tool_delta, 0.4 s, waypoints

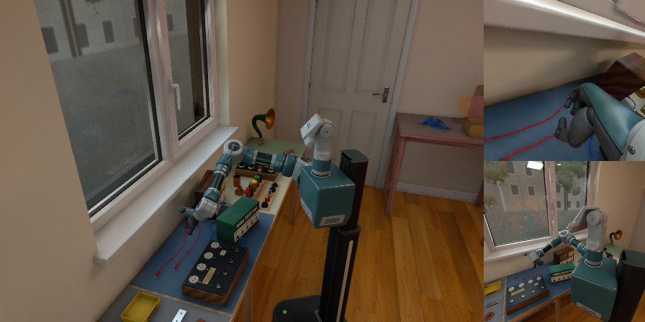R -266 991 1255, -29 95 -12, -39 -1 92, 11, tips 17 28 106, 18 65 107, 7 43 74, -10 41 66, -21 39 60. Base. Camera 1084, 0 45 90, 100 1 0

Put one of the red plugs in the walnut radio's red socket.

R534449524518495443501t500499500i500500500m500500500r500500500l500500500 B500500500
